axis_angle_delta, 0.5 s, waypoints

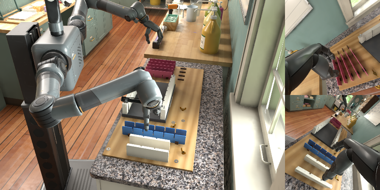R 492 -372 185, -1 2 -100, 22 98 2, 93, tips 17 -7 123, 29 101 125, 6 105 125, -13 40 67. L 520 364 215, 0 0 -100, -100 10 0, 39, tips 17 -19 123, 26 -74 125, 6 -74 124, -15 -74 121. Base. Camera 474 -1245 874, -1 84 -55, 100 2 0

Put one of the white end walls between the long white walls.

right position: 0.2 1.2 -8.6; rotation: 0.97 -0.23 -0.02 3.7; gripper: 4.6; thumb: 0.0 2.7 0.0; index: -0.2 -2.5 0.0; middle: 0.0 -2.4 0.0; ring: 0.0 0.0 0.0
left position: 0.0 0.0 0.0; thumb: 0.0 0.0 0.0; index: 0.0 0.0 0.0; middle: 0.0 0.0 0.0; ring: 0.0 -0.1 0.0
base: 0.0 0.0 0.0
